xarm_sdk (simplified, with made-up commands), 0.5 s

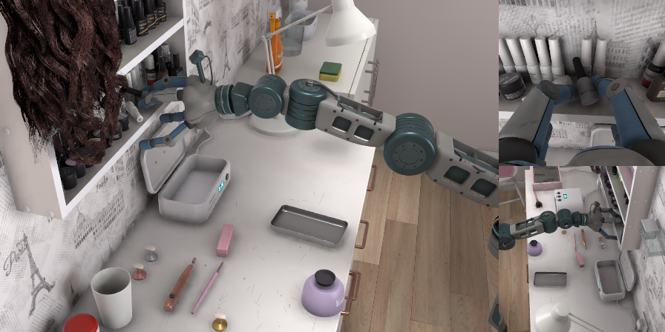R 716 681 1067, 65 73 -21, 43 -58 -69, 76, tips 0 -12 158, 27 0 165, 0 83 158, -83 0 157. Camera -322 1008 1612, 74 -40 -54, -48 -88 1
arm.set_servo_cartesian([716.5, 681.1, 1067.2, -106.6, -43.8, -30.3])
arm.set_gripper_position(402)
arm.move_thumb(0.0, -11.9, 157.7)
arm.move_index(27.5, 0.0, 165.0)
arm.move_middle(0.0, 83.0, 157.7)
arm.move_ring(-83.3, 0.0, 157.5)

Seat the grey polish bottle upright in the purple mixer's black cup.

arm.set_servo_cartesian([716.2, 682.0, 1065.6, -106.8, -43.8, -30.1])
arm.set_gripper_position(366)
arm.move_thumb(0.0, -3.0, 155.1)
arm.move_index(23.4, 0.0, 164.7)
arm.move_middle(0.0, 83.5, 157.2)
arm.move_ring(-83.2, 0.0, 157.6)
